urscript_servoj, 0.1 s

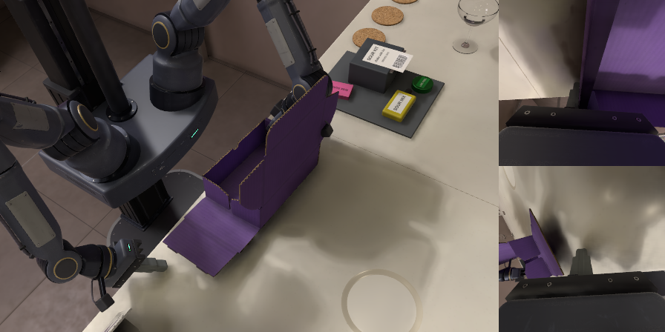R joints 34 23 -13 121 53 46 -56, 376 -301 18, 40 58 -71, -41 -58 -71, 0. L joints -9 43 -2 95 -8 69 12, 399 129 26, -44 -9 -90, -5 -99 13, 9. Torso joints 494. Base. Camera 862 -508 940, -40 46 -79, 82 56 -10
servoj([0.5912, 0.3983, -0.2196, 2.1164, 0.9262, 0.7964, -0.9830]) # right
rq_move(255) # right
servoj([-0.1608, 0.7540, -0.0381, 1.6637, -0.1458, 1.2091, 0.2153]) # left
rq_move(234) # left
set_torso([0.494])
set_base([0.000, 0.000, 0.0000])

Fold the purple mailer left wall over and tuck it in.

servoj([0.5845, 0.3952, -0.2132, 2.1295, 0.9360, 0.7826, -0.9854]) # right
servoj([-0.1586, 0.7543, -0.0376, 1.6644, -0.1446, 1.2073, 0.2131]) # left
rq_move(255) # left
set_base([0.000, 0.000, 0.0001])
